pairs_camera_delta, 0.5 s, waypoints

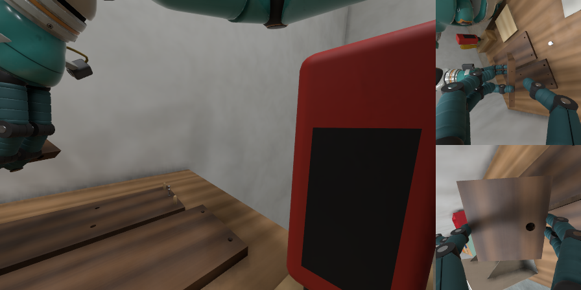R -288 -24 156, -69 73 5, 72 68 13, 114, tips 0 -67 146, 12 64 147, -12 64 147. L -375 -105 88, 69 71 16, -73 68 10, 44, tips 0 32 145, 12 -29 146, -12 -29 146. Base. Camera 197, 0 -99 -14

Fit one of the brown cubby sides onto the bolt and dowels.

R: position x=+0 y=-2 z=-5 rotation rx=+0.8 ry=-1.3 rz=+0.9 grip=-15 thumb thumb_x=+0 thumb_y=+25 thumb_z=+3 index index_x=+0 index_y=-20 index_z=+2 middle middle_x=+0 middle_y=-21 middle_z=+2 | L: position x=+11 y=+15 z=+6 rotation rx=-2.3 ry=-2.3 rz=-2.0 grip=+1 thumb thumb_x=+0 thumb_y=-1 thumb_z=+0 index index_x=+0 index_y=-2 index_z=+0 middle middle_x=+0 middle_y=-1 middle_z=+0 | base forward=+0 left=+0 turn_left=+0.0
